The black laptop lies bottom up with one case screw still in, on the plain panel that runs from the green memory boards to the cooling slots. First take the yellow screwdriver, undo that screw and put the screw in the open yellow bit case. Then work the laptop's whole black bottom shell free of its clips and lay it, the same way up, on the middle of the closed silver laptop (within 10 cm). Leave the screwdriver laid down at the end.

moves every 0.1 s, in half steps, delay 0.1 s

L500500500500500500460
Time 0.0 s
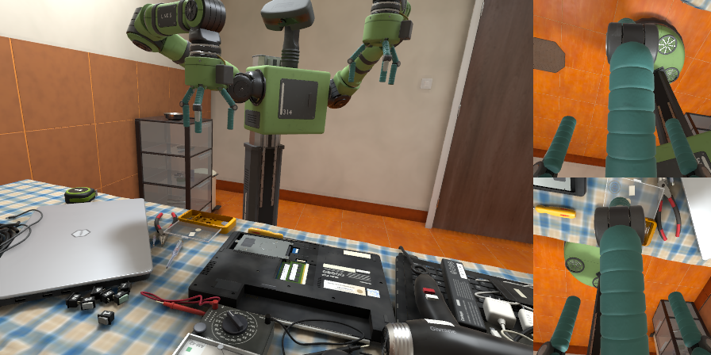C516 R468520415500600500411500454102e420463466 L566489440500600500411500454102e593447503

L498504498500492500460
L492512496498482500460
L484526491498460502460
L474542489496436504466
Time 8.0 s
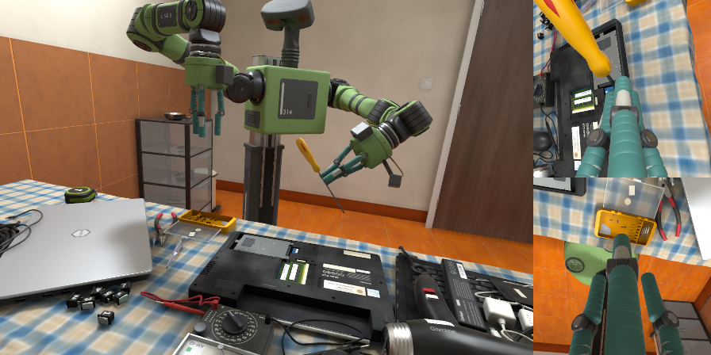C516 R468520415500600500411500454042e420463466 L538543413422562492504517598006e594510487

R500500500500502500500
R498500500498506498500
R494502500498512496500
R492502500496518492500
R490504500496526490500e477522515
R490506500497532486500e473528519
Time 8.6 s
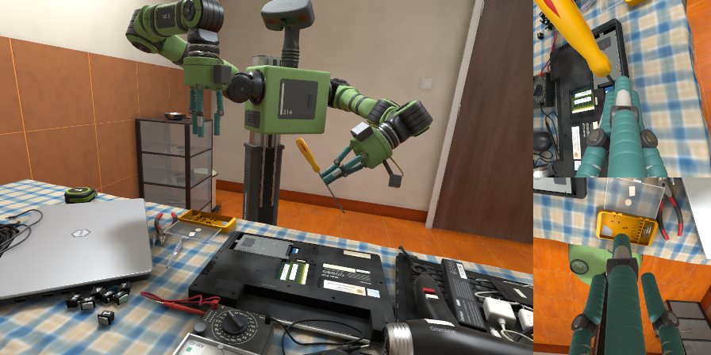C516 R467520415501600499409501458042e419465466 L538543413422562492504517598006e594510487

R494508500495538482500e471534521
R498510500497542478500e467546521
R508512500497546476500e467556517
R518514499499548472500
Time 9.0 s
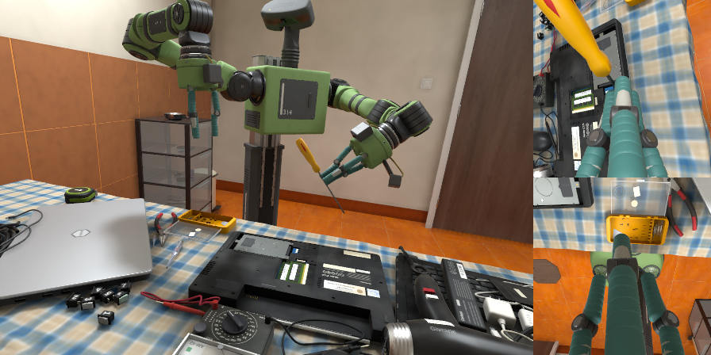C516 R466521415510599496403508475042e415470470 L538543413422562492504517598006e594511487

R530516499501550470500e476568507
R542514498501548468500e484570499
R556510498503546468500e490574492
R570506499505542466500e499574480
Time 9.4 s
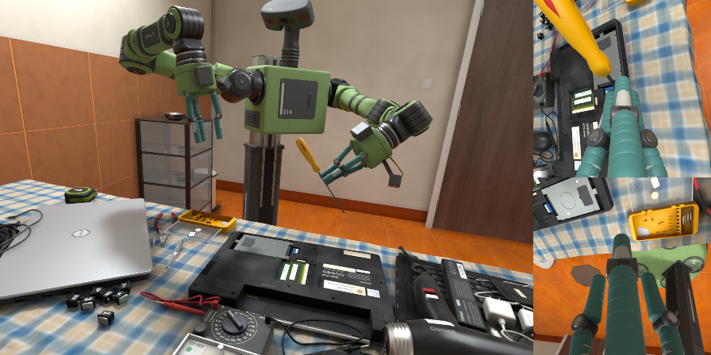C516 R471524414525596490403526504042e410483471 L538543413422562492504517598006e594511487

R582500499507538466500e507572474
R592494499507534466500e515566467
R600486502507530468500e523556461 Le500500500
R604480506509526470500e528548455
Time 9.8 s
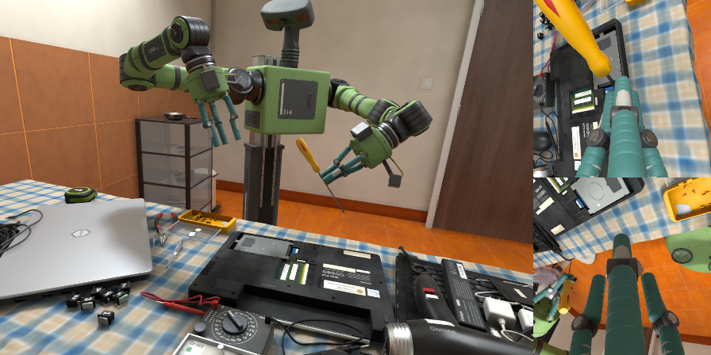C516 R481524414538592487411540522042e411491468 L538543413422562492504517598006e594511487

R604472508507522472500e532536455
R600468512507518476500e534526455
R594466513507516478500e536518457
R584468515507512482500e536510459
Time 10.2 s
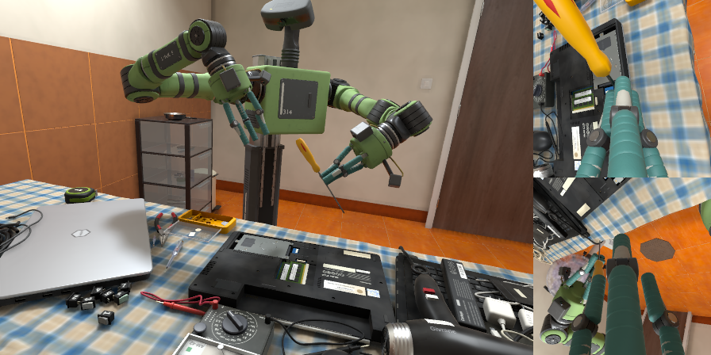C516 R497521415549586485422551536042e416498461 L538543413422562492504517598006e594510487

R573470517505510484500e533506465
R561472516502506488500e527502471
R550476514502506490500e523498477
R536482509
